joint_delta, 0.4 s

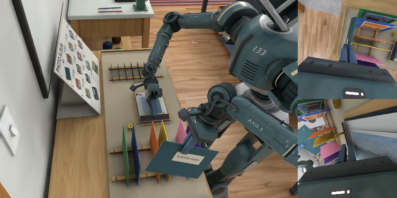R joints 64 48 -95 98 -45 28 9, 439 -46 37, 8 87 -49, -4 -48 -87, 6. L joints 99 66 -85 123 78 -91 -131, 447 283 235, 39 9 -92, -9 -99 -14, 3. Torso joints 419. Base. Camera 698 691 884, -21 -69 -70, -97 25 5

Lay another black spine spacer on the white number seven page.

R541551504556487519514514 L500500500500500500500497
